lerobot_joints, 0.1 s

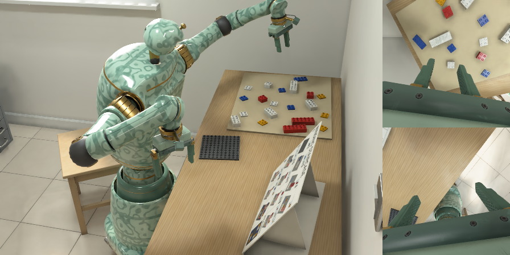R joints 152 79 -108 112 -130 148 -171, 404 -410 234, 1 0 -100, -55 -83 -1, 110. L joints 133 77 -91 85 -145 139 -73, 488 548 240, 17 9 -98, -43 -89 -15, 46. Torso joints 206. Base. Camera 971 -1417 1144, -37 74 -56, 91 42 -5
{"right_j1.pos": 151.8, "right_j2.pos": 79.0, "right_j3.pos": -107.7, "right_j4.pos": 112.4, "right_j5.pos": -130.2, "right_j6.pos": 147.8, "right_j7.pos": -170.5, "right_grip.pos": 100, "left_j1.pos": 133.4, "left_j2.pos": 77.1, "left_j3.pos": -91.1, "left_j4.pos": 84.7, "left_j5.pos": -145.3, "left_j6.pos": 138.5, "left_j7.pos": -73.0, "left_grip.pos": 42, "t1.pos": 205.8, "forward.pos": 0.0, "left.pos": 0.0, "turn_left.pos": 0.0}

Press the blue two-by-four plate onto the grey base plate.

{"right_j1.pos": 151.8, "right_j2.pos": 79.0, "right_j3.pos": -107.8, "right_j4.pos": 112.3, "right_j5.pos": -130.2, "right_j6.pos": 147.8, "right_j7.pos": -170.5, "right_grip.pos": 100, "left_j1.pos": 131.1, "left_j2.pos": 77.3, "left_j3.pos": -89.6, "left_j4.pos": 82.8, "left_j5.pos": -145.2, "left_j6.pos": 135.6, "left_j7.pos": -66.2, "left_grip.pos": 42, "t1.pos": 205.8, "forward.pos": 0.2, "left.pos": 0.2, "turn_left.pos": 0.0}
